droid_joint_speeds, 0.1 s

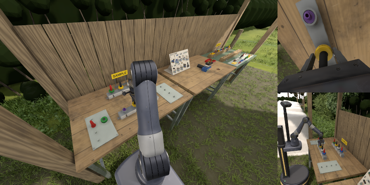R joints 21 42 85 0 53 -108, 498 -171 943, -1 0 -100, 100 -5 -1, 63. Torso joints 546. Base. Camera 11 107 1579, 62 -41 -67, -55 -84 0

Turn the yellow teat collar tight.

[0.00, 0.00, 0.00, 0.01, 0.01, 1.25, 0.58, 0.000, 0.000, 0.000, 0.00]
